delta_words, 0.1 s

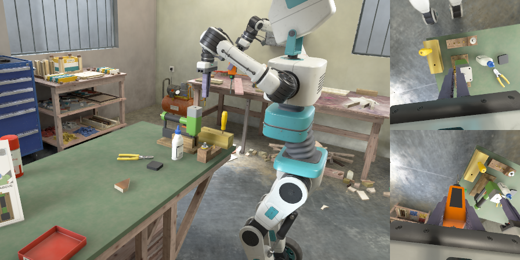R 212 263 1733, -40 91 13, -32 0 -95, 42. L 72 376 1537, 0 100 0, -52 0 -85, 7. Base. Camera 1429, 2 35 94, 100 -5 0

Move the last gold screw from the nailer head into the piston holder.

R up 1 close 10 L right 27 down 34 near 7 tipaway 0 close 2 B500500500
